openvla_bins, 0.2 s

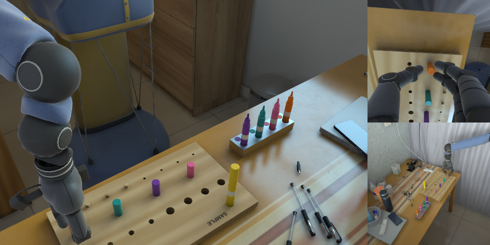R -225 211 721, -4 74 67, -57 -57 59, 24, tips 0 -24 177, 15 23 178, -15 22 178. Base. Camera 686, 0 -77 -64

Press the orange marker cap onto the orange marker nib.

128 132 132 128 128 128 27 128 132 128 128 124 128 128 125 128 128 128 128
